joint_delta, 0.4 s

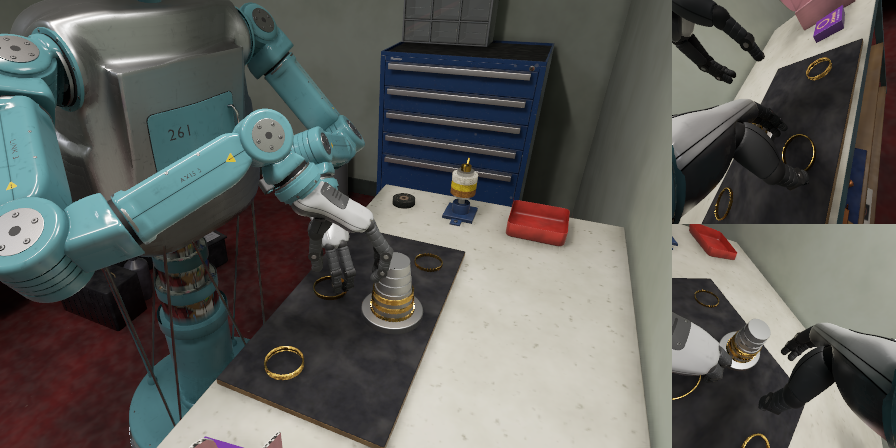R joints 66 31 -62 111 41 -82 45, 516 -80 146, 1 0 -100, 93 38 1, 73, tips 15 3 124, 21 91 126, 4 91 126. L joints 42 19 -61 115 18 -83 39, 426 1 48, 0 1 -100, -86 50 1, 70, tips 15 -4 124, 21 -89 125, 4 -90 125. Torso joints 298. Base. Camera 814 -545 541, -48 71 -50, 83 55 -2

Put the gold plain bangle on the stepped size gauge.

R389648492572457610503501t500500500i500500500m500500500 L498501499501498502501501t500500500i500500500m500500500 B500500500
